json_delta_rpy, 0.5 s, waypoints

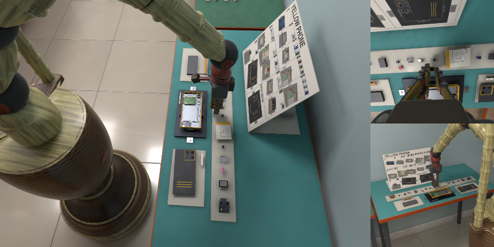R 601 236 48, 0 1 -100, 11 -99 -1, 12. Base. Camera 612 -294 835, -13 49 -86, 98 19 -3

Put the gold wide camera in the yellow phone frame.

{"arm": {"position": {"x": -91.6, "y": 48.9, "z": 22.3}, "rotation": {"roll": 9.6, "pitch": 1.0, "yaw": 1.2}, "grip": 0.06}}
